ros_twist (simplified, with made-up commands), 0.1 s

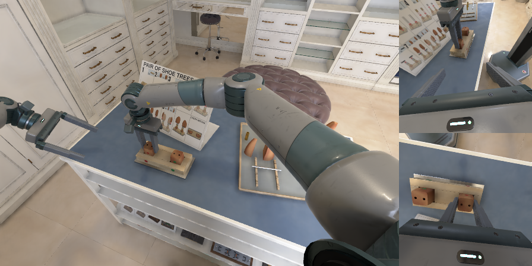R 679 3 64, 1 0 -100, 63 77 1, 45. L 721 221 134, -24 -75 -62, -95 30 0, 128. Base. Head -19 46. Camera 135 -25 679, 65 -23 -72, -33 -95 0

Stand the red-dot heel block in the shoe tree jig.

right_twist: {linear: {x: 0.000, y: 0.000, z: 0.000}, angular: {x: 0.00, y: 0.00, z: 0.00}}
right_gripper: {position: 0.061}
left_twist: {linear: {x: 0.000, y: 0.000, z: 0.000}, angular: {x: 0.00, y: 0.00, z: 0.00}}
left_gripper: {position: 0.128}
cmd_vel: {linear: {x: 0.000, y: 0.000}, angular: {z: 0.00}}
head: {pan: 0.00, tilt: 0.00}
